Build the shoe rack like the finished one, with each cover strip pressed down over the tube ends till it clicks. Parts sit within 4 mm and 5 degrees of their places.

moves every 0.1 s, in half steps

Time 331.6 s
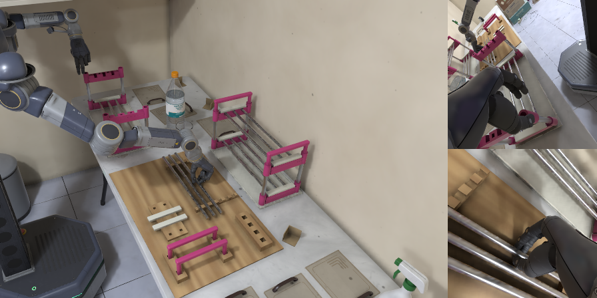C537 R488777555476596486583527549009t515534624i523557625m507558625r490540562l479540556e414697512 L340723681499600500455499589038t515480625i524427626m506427625r490460566l478461560e262669676

R496494498
R496470500r500500497l500500498
R491444505
R478422519
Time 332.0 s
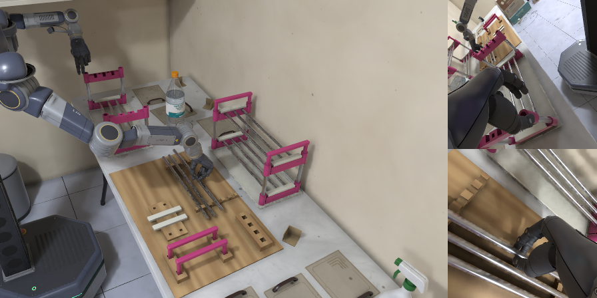C537 R487771556477596486583527549009t515533624i524557626m507558625r490540559l479540553e414695508 L340723681499600500455499589038t515480625i524427626m506427625r490460566l478461560e262669676

R462412536499500502500t500509497r500501498l500501498
R455410548e511470481 L498498499
R453412551498502504500e514466493
R450414552r499501499l500501499e514468502
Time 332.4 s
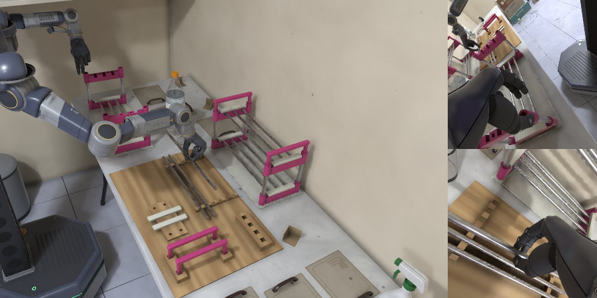C537 R478752565476596485583528548009t515534624i524557626m507558626r491541557l478541551e416690502 L340723681499600500455499589038t515480625i524427626m506427625r490460566l478461560e262669676

R450414552e516468509
R450414552500500504500e517466516
R450414552t501508498m499496498r500502499e518464523
R450414552e518460528
